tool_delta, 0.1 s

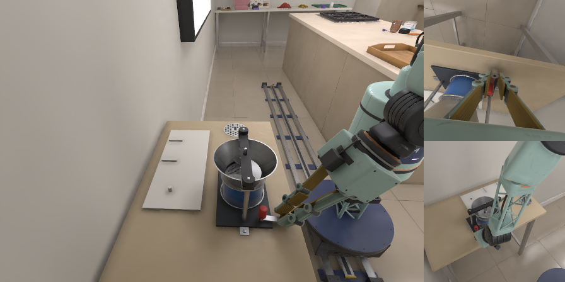R 179 484 324, -53 85 0, -1 0 -100, 22. Camera 527, -1 60 80, 100 2 0

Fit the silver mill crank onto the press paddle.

R492508482494499494487
